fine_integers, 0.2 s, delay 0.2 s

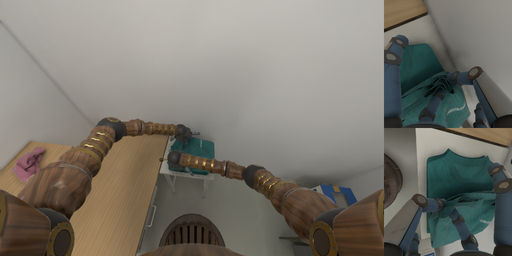R 558 85 905, 34 -4 -94, 65 -71 27, 1, tips 0 -14 175, 115 0 177, 1 7 173, -127 0 172. L 781 61 905, 43 -5 -90, 88 22 42, 0, tips 0 11 173, 115 0 177, -5 -9 171, -123 0 175. Base. Head 0 52. Camera 114 1 1891, 61 0 -79, 0 -100 0
55842,8465,90493,27246,10981,4552,141,0,-1358,17459,11544,-2,17735,121,742,17325,-12715,-4,17222,78101,6134,90531,17262,21303,3428,45,0,1070,17319,11537,-16,17704,-536,-935,17147,-12280,-3,17486,0,0,0,-8,9090

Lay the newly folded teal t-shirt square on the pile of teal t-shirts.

55980,10470,88759,27265,11124,4619,0,0,429,16199,11566,-2,17734,-8,-1788,15330,-12717,-4,17222,78324,8224,88791,17133,21328,3502,0,0,-508,16207,11609,-7,17640,-15,1261,15416,-12948,-3,17059,3,-6,-1,3,9090
